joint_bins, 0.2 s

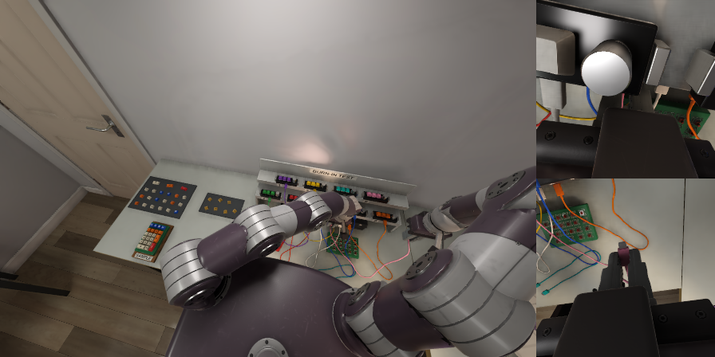R joints 38 13 42 95 6 26 -43, 347 -408 241, 8 0 -100, -1 -100 -1, 11. L joints -48 82 16 37 -10 43 55, 434 -189 44, 11 6 -99, 0 -100 -6, 13. Torso joints 843. Base. Camera 3 12 909, 58 13 -81, 22 -97 0

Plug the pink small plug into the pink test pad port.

129 126 129 130 129 127 126 0 125 117 137 139 129 121 131 0 128 128 128 128
